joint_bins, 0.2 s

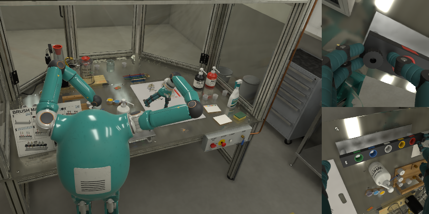R joints 74 131 -59 121 143 -83 -90, 244 -380 342, 4 41 -91, -20 90 39, 126, tips 0 -75 146, 12 74 147, -12 74 147. L joints 129 27 -114 122 -75 43 53, 274 -6 125, 0 0 -100, 61 -80 0, 32, tips 0 25 145, 12 -24 147, -12 -24 147. Torso joints 487. Base. Camera -1117 -80 1334, 79 -19 -58, -16 -98 11

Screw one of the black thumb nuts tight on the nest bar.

128 128 128 128 128 128 128 255 128 128 128 128 128 128 128 128 128 136 124 120 128 136 118 207 65 128 128 128 128 128 128 128 128 128 128 128 128 128
